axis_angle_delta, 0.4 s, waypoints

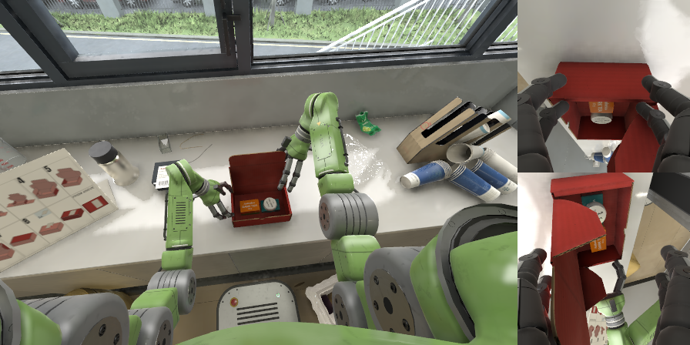R 484 -137 222, -23 42 -88, -97 1 26, 126, tips 18 -74 147, 18 74 147, -18 74 147, -18 -74 147. L 459 72 81, 0 -43 -90, 100 -1 0, 86, tips 19 51 147, 18 -51 147, -18 -52 146, -18 50 147. Base. Head -7 56. Camera 102 -9 813, 55 -7 -83, -13 -99 0

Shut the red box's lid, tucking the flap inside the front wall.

right position: -2.3 3.8 -0.1; rotation: -0.80 -0.31 0.51 1.6; thumb: 0.0 0.0 0.0; index: 0.0 0.0 0.0; middle: 0.0 0.0 0.0; ring: 0.0 0.1 0.0
left position: -0.2 0.1 -1.0; rotation: 0.75 0.64 0.17 0.7; gripper: 8.6; thumb: 0.0 0.0 0.0; index: 0.0 0.0 0.0; middle: 0.0 0.1 0.1; ring: 0.0 0.1 0.1
base: 0.0 0.0 0.0
